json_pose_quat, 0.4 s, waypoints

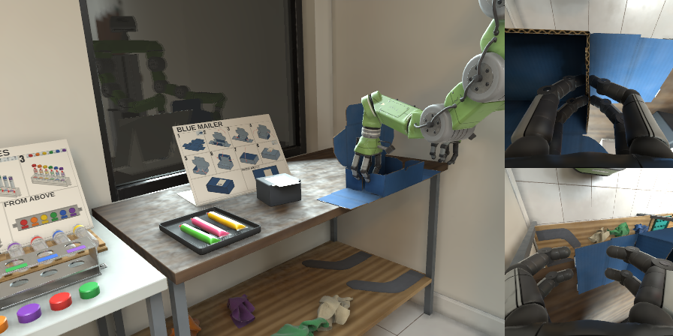R 489 -384 43, 8 42 -91, -3 91 42, 47, tips 19 -31 131, 18 31 131, -18 31 131, -18 -32 131. L 559 17 56, 14 0 -99, 1 100 0, 0, tips 18 5 143, 18 -9 146, -18 -7 145, -18 8 145. Base. Camera -193 1085 426, 77 -59 -24, -62 -78 -7
{"right": {"position": [0.489, -0.384, 0.043], "rotation": [0.044, -0.004, 0.976, 0.213], "gripper": 0.047, "thumb": [0.019, -0.031, 0.131], "index": [0.018, 0.031, 0.131], "middle": [-0.018, 0.031, 0.131], "ring": [-0.018, -0.032, 0.131]}, "left": {"position": [0.559, 0.017, 0.056], "rotation": [0.072, 0.005, 0.997, 0.001], "gripper": 0.000, "thumb": [0.018, 0.005, 0.143], "index": [0.018, -0.009, 0.146], "middle": [-0.018, -0.007, 0.145], "ring": [-0.018, 0.008, 0.145]}, "base": [0.000, 0.000, 0.000]}

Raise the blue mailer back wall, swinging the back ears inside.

{"right": {"position": [0.490, -0.387, 0.011], "rotation": [0.042, -0.005, 0.970, 0.241], "ring": [-0.018, -0.032, 0.130]}, "left": {"position": [0.559, 0.017, 0.055], "rotation": [0.071, 0.005, 0.997, 0.001], "gripper": 0.001, "thumb": [0.018, -0.006, 0.137], "index": [0.018, 0.003, 0.141], "middle": [-0.018, -0.003, 0.143], "ring": [-0.018, 0.003, 0.143]}}
